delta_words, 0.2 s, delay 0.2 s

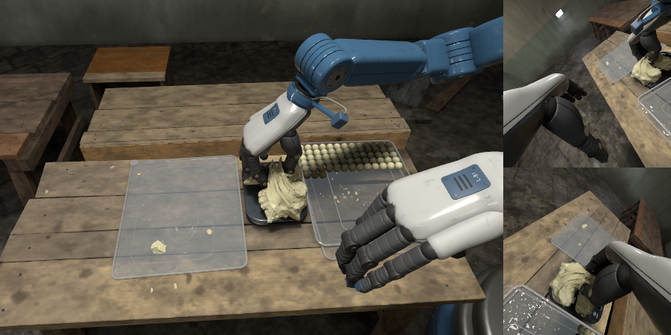R 64 593 576, 20 98 4, -97 21 -12, 7, tips 23 58 172, 30 86 177, 6 87 177, -17 100 172, -40 86 155. L 222 457 294, 0 100 0, 100 0 6, 136, tips 21 16 175, 30 -149 177, 6 -149 178, -18 -150 173, -40 -147 146. Camera 694, 1 70 71, 100 -1 0

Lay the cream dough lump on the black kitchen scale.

R right 1 away 1 tipaway 0 close 7t501518492i499486495m501493497r500496500l500500500 L away 1
